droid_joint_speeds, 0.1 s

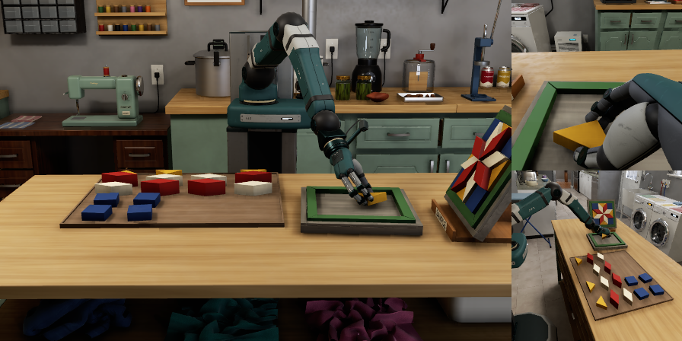R joints -24 56 83 -11 55, 730 331 48, 19 62 -76, 96 -29 0, 32, tips 15 24 124, 24 69 125, 6 72 125. Torso joints 653. Base. Camera 2130 186 506, -96 -9 -27, -9 100 -1

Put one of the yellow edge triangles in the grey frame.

[-0.01, 0.04, -0.03, 0.00, 0.00, 0.83, 0.000, 0.000, 0.000, 0.000, 0.000, 0.000, 0.000, 0.000, 0.000, 0.000, 0.000, 0.000, 0.00]
